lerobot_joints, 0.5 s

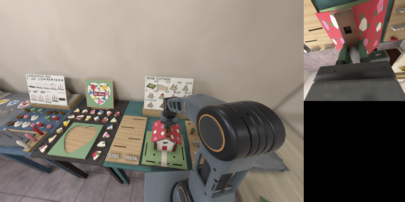R joints -8 6 125 0 49 16, 403 48 222, 0 0 -100, -14 -99 0, 24. Torso joints 550. Base. Camera 23 163 766, 75 -3 -66, -4 -100 0
{"j1.pos": -8.0, "j2.pos": 5.8, "j3.pos": 124.8, "j4.pos": -0.1, "j5.pos": 49.3, "j6.pos": 16.3, "grip.pos": 25, "t1.pos": 550.0, "forward.pos": 0.0, "left.pos": 0.0, "turn_left.pos": 0.0}

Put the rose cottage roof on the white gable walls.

{"j1.pos": -8.8, "j2.pos": 5.2, "j3.pos": 126.4, "j4.pos": 0.1, "j5.pos": 48.5, "j6.pos": 17.0, "grip.pos": 17, "t1.pos": 550.1, "forward.pos": 0.0, "left.pos": 0.0, "turn_left.pos": 0.0}
